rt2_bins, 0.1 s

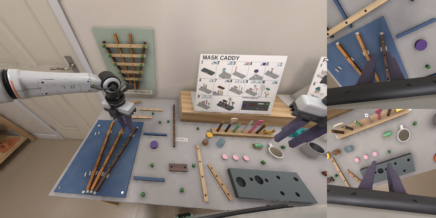R 289 -461 198, 1 0 -100, -62 -79 0, 30. L 500 132 90, 0 0 -100, -46 -89 0, 30. Base. Head -7 45. Camera 151 -9 547, 70 -9 -71, -13 -99 0

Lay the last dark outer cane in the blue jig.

0 128 128 128 128 128 128 195 128 128 128 128 128 128 195 139 128 119 128 128
